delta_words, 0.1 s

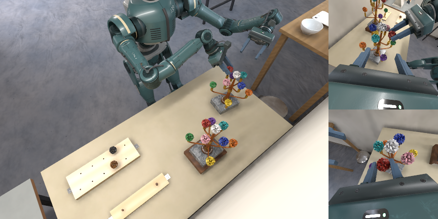R 302 702 669, 66 68 -30, -42 1 -91, 36. L 411 674 747, -56 49 -67, -77 -1 64, 70. Base. Camera 945, -2 85 53, 100 3 0

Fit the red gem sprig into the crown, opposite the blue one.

R down 5 close 12 L right 0
